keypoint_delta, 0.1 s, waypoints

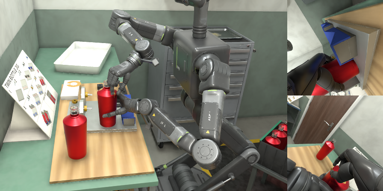R -92 551 1080, -26 94 -22, -71 -34 -62, 6, tips 15 32 124, 15 62 125, 6 44 74, -10 40 66, -22 39 60. L -137 664 1115, -95 30 -8, 7 -3 -100, 70, tips 16 -3 125, 21 -91 128, 5 -86 126, -13 -90 121, -28 -102 103. Base. Camera 762, 2 46 89, 100 -5 0

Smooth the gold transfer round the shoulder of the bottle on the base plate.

R496509500501500500500500501t500499500i499500500m500500500r501500499l500500500 L499498500500502515502502487t500449491i500524501m501521495r500500500l500501500 B500500500
